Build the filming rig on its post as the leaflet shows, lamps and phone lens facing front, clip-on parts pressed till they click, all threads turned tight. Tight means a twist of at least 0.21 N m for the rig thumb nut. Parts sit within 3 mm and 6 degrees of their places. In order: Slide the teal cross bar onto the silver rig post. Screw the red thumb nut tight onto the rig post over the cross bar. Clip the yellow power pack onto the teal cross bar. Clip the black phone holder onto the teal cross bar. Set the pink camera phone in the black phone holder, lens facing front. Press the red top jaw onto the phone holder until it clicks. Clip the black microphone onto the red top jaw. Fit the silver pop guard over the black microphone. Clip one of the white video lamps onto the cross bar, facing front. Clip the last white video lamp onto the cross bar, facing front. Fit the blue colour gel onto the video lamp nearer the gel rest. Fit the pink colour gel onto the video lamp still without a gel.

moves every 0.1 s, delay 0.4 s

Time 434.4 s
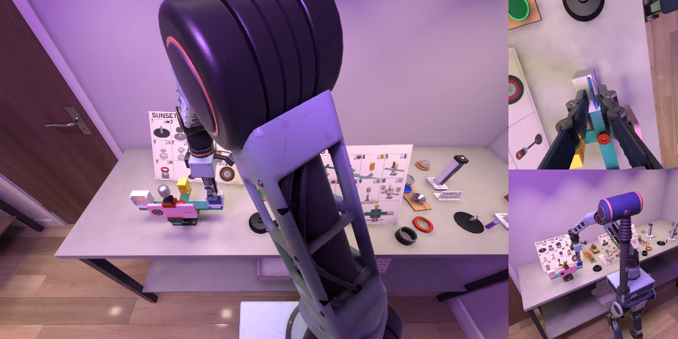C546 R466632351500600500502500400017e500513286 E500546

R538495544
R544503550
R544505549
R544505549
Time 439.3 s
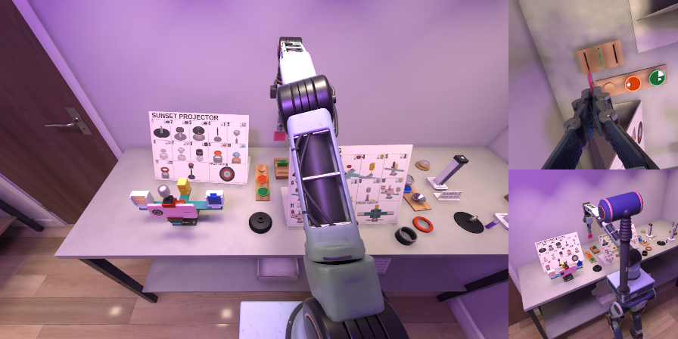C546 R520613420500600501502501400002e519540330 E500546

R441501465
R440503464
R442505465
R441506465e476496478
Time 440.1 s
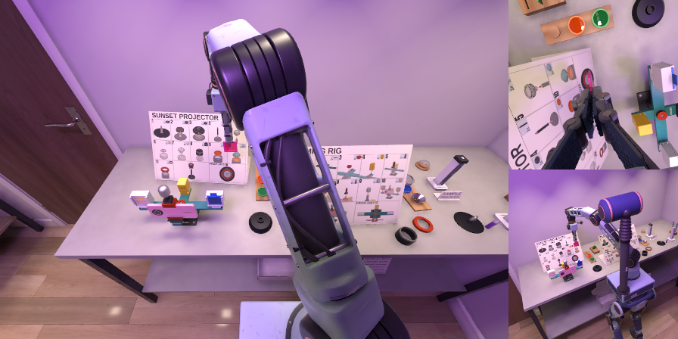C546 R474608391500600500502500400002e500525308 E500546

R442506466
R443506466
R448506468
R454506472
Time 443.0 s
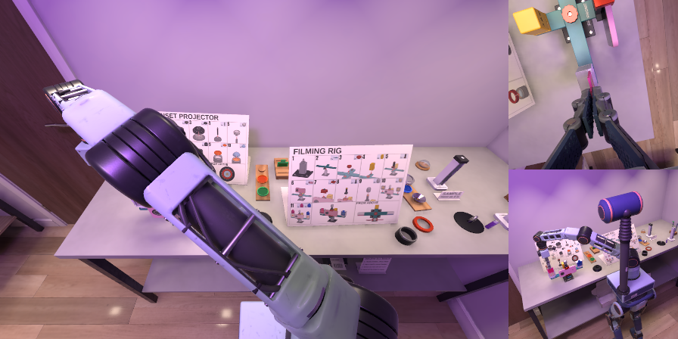C546 R402621350500600499500499400002e469542294 E500546

R500515500
R500511500
hold
R500501500
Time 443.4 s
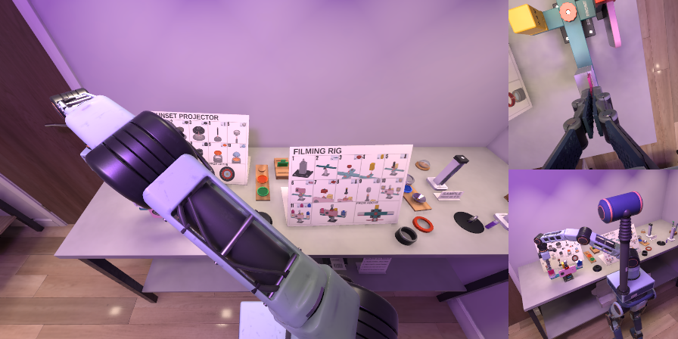C546 R402627350500600499500499400002e468543294 E500546

hold
hold
R500501500500500500511
hold
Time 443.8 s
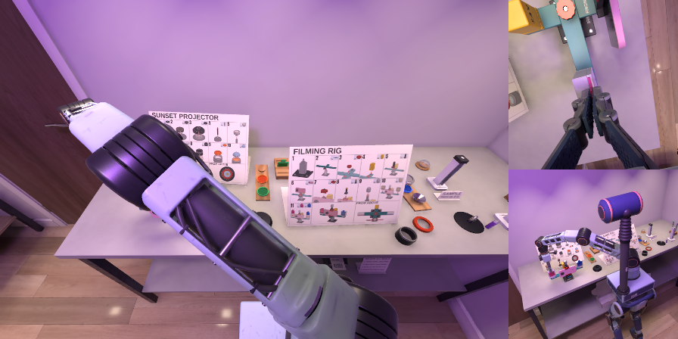C546 R402632350500600499500499400002e467544295 E500546

hold
hold
hold
hold
R500491500
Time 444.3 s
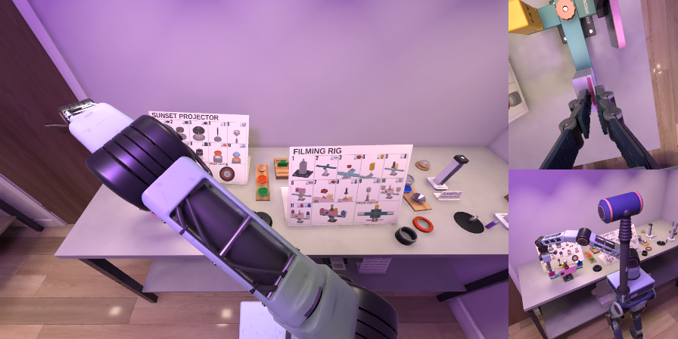C546 R402632350500600499500499400017e467544295 E500546

R500476500
R499464498501500500540
R498461495500500500540
R496465491500500500540
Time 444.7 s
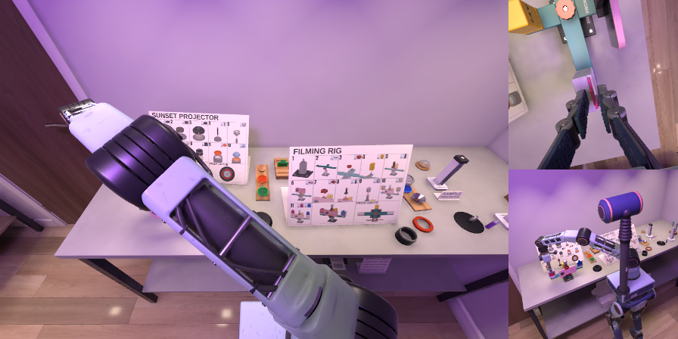C546 R402632350500600499500499400017e467544295 E500546

R495471489500500500534
R494477487
R493483487
R496491491
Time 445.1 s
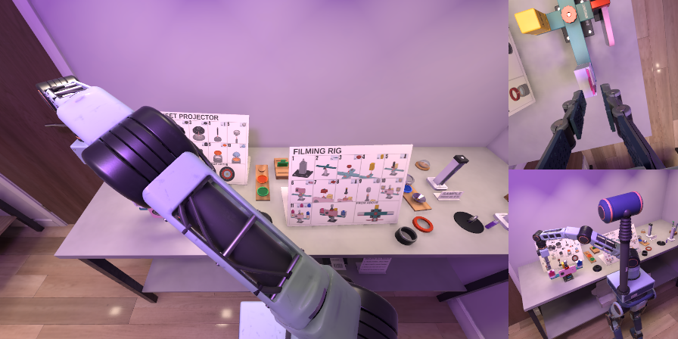C546 R401617349500600500500500400032e469541293 E500546

R498496496
hold
hold
hold
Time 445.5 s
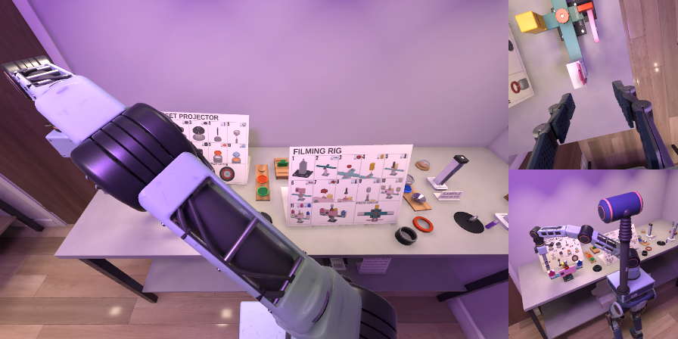C546 R399608343500600500501500400060e469538291 E500546

hold
hold
hold
hold
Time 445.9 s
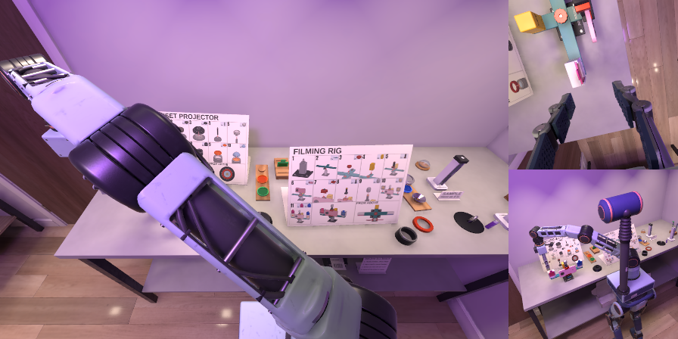C546 R399607343500600500501500400060e469538290 E500546

hold
hold
hold
hold
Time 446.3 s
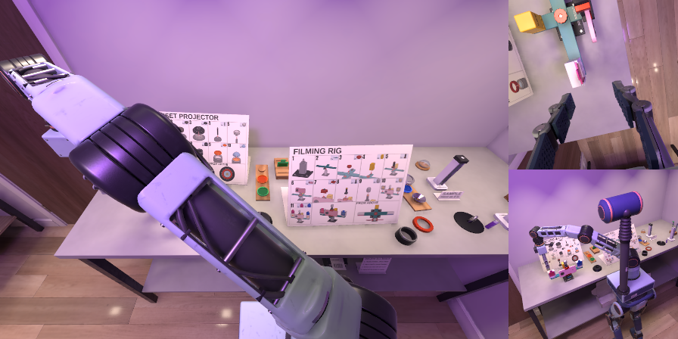C546 R399607343500600500501500400060e469538290 E500546

hold
hold
hold
hold
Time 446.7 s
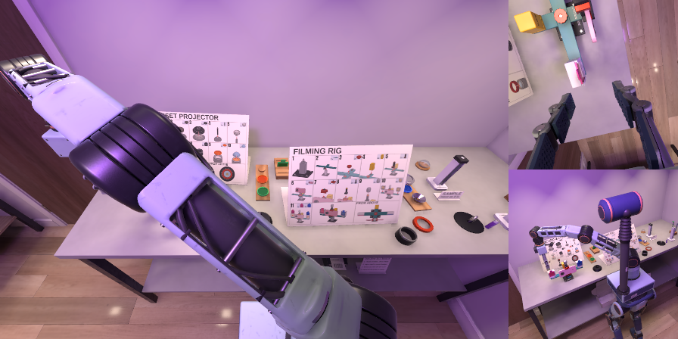C546 R399607343500600500501500400060e469538290 E500546

done
